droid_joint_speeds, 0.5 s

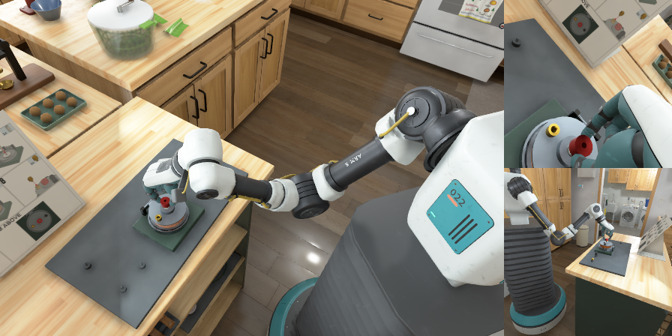R joints 28 11 104 -7 -98 25, 528 -335 108, -1 0 -100, 87 -50 -1, 9, tips 15 30 124, 16 64 125, 7 45 63, -10 42 56, -22 41 51. Torso joints 365. Camera 505 149 798, -24 -59 -77, -95 31 6

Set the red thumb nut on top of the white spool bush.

[-0.03, -0.01, -0.02, -0.01, 0.05, 0.01, 1.00, 0.000, 0.000, 0.000, 0.000, 0.000, 0.000, 0.000, 0.000, 0.000, 0.000, 0.000, 0.000, 0.000, 0.000, 0.000, 0.000]
